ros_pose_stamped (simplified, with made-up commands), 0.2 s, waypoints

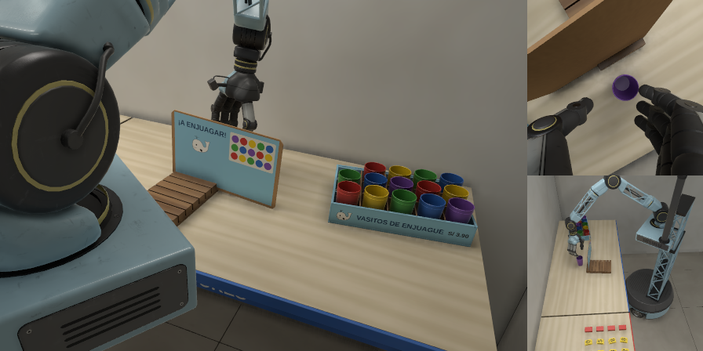R 594 492 140, -17 1 -99, 6 100 0, 74, tips 0 -50 176, 30 48 178, 0 48 178, -30 48 178. Base. Camera 47 -386 584, 53 70 -49, 82 -58 5
pose: {position: {x: 0.5939, y: 0.4919, z: 0.1396}, orientation: {x: -0.028, y: -0.996, z: -0.001, w: 0.083}}
gripper: {position: 0.0742}
thumb: {thumb_x: 0.0000, thumb_y: -0.0497, thumb_z: 0.1759}
index: {index_x: 0.0303, index_y: 0.0479, index_z: 0.1780}
middle: {middle_x: 0.0000, middle_y: 0.0478, middle_z: 0.1784}
ring: {ring_x: -0.0303, ring_y: 0.0479, ring_z: 0.1780}
base: {forward: 0.0000, left: 0.0000, turn_left: 0.000}

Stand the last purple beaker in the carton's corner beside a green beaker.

pose: {position: {x: 0.5739, y: 0.5131, z: 0.1291}, orientation: {x: -0.028, y: -0.996, z: -0.002, w: 0.089}}
gripper: {position: 0.0751}
thumb: {thumb_x: 0.0000, thumb_y: -0.0503, thumb_z: 0.1759}
index: {index_x: 0.0303, index_y: 0.0490, index_z: 0.1780}
middle: {middle_x: 0.0000, middle_y: 0.0482, middle_z: 0.1784}
ring: {ring_x: -0.0303, ring_y: 0.0480, ring_z: 0.1780}
